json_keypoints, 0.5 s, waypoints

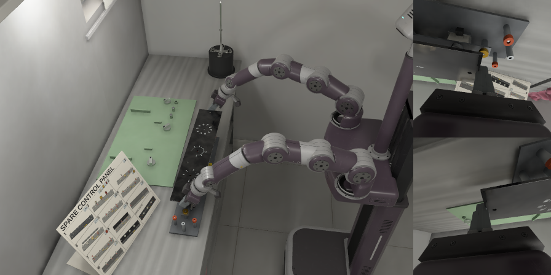R 688 -358 931, 50 -4 -86, 5 100 -2, 0. L 711 253 930, 52 -1 -86, 3 100 1, 0. Base. Camera 406 1263 2309, 14 -71 -69, -99 -16 -3
{"right": {"points": [627.9, -353.4, 1034.7, 688.0, -368.2, 931.4, 689.0, -348.3, 931.1]}, "left": {"points": [648.7, 253.6, 1032.4, 710.9, 262.8, 929.7, 710.3, 242.8, 929.5]}, "base": [0.0, 0.0, 0.000]}

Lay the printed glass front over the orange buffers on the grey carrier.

{"right": {"points": [628.3, -351.0, 1035.7, 689.0, -362.4, 932.3, 689.6, -342.4, 932.4]}, "left": {"points": [648.9, 248.6, 1033.8, 711.5, 256.1, 931.2, 710.8, 236.2, 931.3]}, "base": [-2.3, 8.8, -0.001]}
